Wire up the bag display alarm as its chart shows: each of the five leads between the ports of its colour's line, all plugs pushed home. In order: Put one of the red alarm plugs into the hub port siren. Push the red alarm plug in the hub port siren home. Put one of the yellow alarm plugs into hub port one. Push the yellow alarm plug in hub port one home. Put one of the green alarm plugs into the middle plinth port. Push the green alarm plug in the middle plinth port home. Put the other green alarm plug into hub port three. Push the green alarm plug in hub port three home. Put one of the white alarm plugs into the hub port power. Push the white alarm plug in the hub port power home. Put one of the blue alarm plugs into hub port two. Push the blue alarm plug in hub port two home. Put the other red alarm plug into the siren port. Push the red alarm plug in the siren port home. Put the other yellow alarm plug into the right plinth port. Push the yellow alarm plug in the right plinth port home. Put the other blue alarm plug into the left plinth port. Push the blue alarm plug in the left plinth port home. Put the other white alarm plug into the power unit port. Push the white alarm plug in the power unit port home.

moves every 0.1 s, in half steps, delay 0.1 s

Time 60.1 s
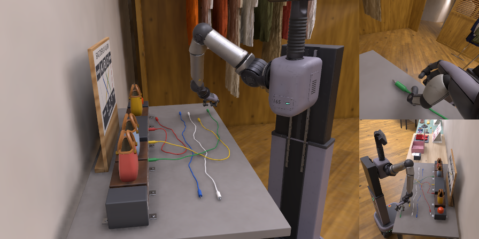C520 R541633648491587548598500519012t514522590i514558591m505537562r492534556e528530586

R499498498
R497498497
hold
hold
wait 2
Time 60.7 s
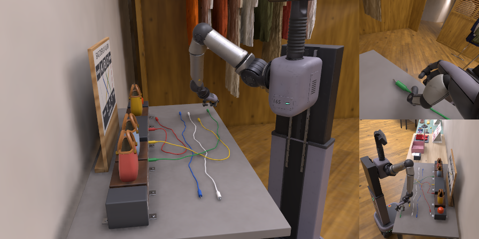C520 R541633648491587548598500519012t514522590i514558591m505537562r492534556e528530586

R498512513
R495528525500502500500
R493544535
R493554535
R495552525
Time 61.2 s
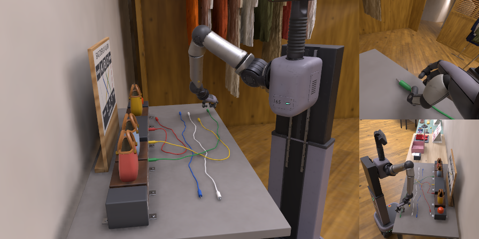C520 R540636651491588548598500518012t514522590i514558591m505537562r492534556e526534590

R498542513
R500526503
hold
hold
